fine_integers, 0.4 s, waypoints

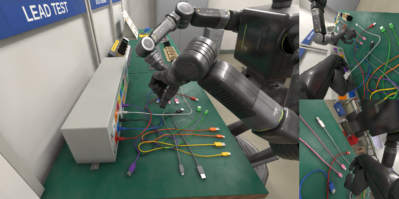R 464 71 55, 0 41 -91, -100 0 0, 5, tips 17 32 106, 18 62 108, 6 44 74, -10 40 66, -22 39 59. L 529 267 131, 41 -1 -91, 0 100 -1, 10, tips 18 -29 106, 17 -65 108, 6 -43 74, -10 -41 66, -22 -39 60. Base. Camera 571 688 431, -2 -83 -56, -100 4 -2
46404,7101,5468,-19876,19937,4239,517,1724,3244,10616,1790,6166,10767,649,4355,7436,-980,4025,6578,-2166,3907,5948,52850,26692,13084,6,27206,-82,957,1782,-2945,10612,1748,-6505,10788,590,-4298,7412,-994,-4057,6578,-2162,-3923,5955,0,0,0

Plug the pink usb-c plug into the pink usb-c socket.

46441,7173,81,-20626,19319,4418,565,1760,3192,10578,1800,6194,10748,568,4357,7466,-982,4031,6624,-2134,3913,5990,52862,26695,13075,5,27207,-79,943,1788,-2851,10658,1744,-6413,10739,582,-4318,7444,-996,-4056,6587,-2143,-3926,5964,-5,1,0
